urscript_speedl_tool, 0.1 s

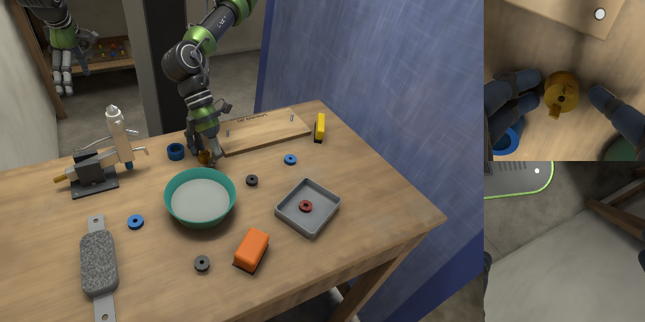R -424 457 756, 0 98 -18, 3 -18 -98, 126, tips 0 -75 146, 12 74 147, -12 74 147. L -61 545 571, 0 100 0, 65 0 -76, 42, tips 0 30 145, 12 -29 147, -12 -29 146. Camera 563, 4 70 71, 100 -6 0

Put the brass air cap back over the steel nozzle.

speedl(in_tool([0.000, 0.000, 0.000, 0.00, 0.00, 0.00]), a=5) # right
rq_move(0) # right
set_thumb([0.000, 0.000, 0.000]) # right
set_index([0.000, 0.000, 0.000]) # right
set_middle([0.000, 0.000, 0.000]) # right
speedl(in_tool([0.000, 0.000, 0.000, 0.00, 0.00, 0.00]), a=5) # left
rq_move(187) # left
set_thumb([0.000, -0.025, 0.000]) # left
set_index([0.000, 0.026, 0.000]) # left
set_middle([0.000, 0.026, 0.000]) # left
